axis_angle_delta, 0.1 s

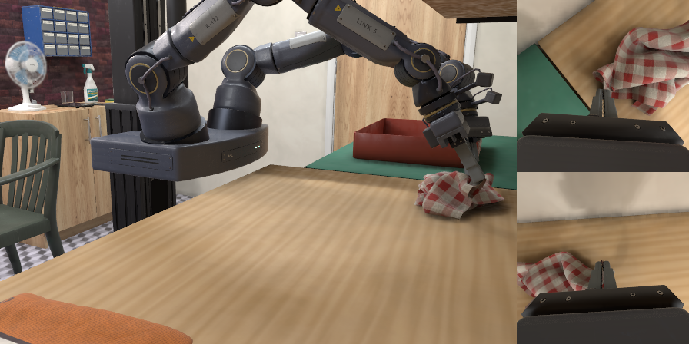R 730 -142 87, 53 1 -85, 3 -100 1, 3. L 712 95 44, 26 -27 -93, -67 -74 3, 2. Base. Camera 758 -1064 281, -44 87 -22, 89 45 0

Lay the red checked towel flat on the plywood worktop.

right position: -0.2 -0.2 0.1; rotation: 0.66 -0.76 0.00 0.1; gripper: 0.1
left position: -0.2 -0.2 0.2; rotation: 0.60 -0.80 -0.04 0.1; gripper: 0.0
base: -1.8 -2.6 0.1
